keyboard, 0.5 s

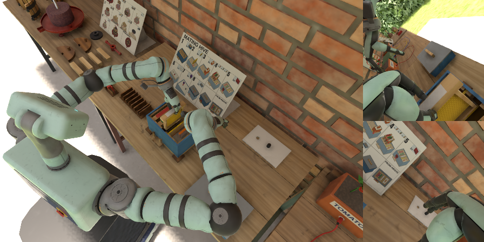R 126 814 467, 0 100 0, 82 0 58, 81, tips 13 -10 103, 18 89 104, 3 90 105. L -36 841 583, -1 100 0, -68 0 74, 8, tips 13 -25 104, 13 -54 105, 5 -38 53. Base. Camera 1071, 0 85 53, 100 0 0

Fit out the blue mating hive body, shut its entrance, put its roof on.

L> d1 f65 x8
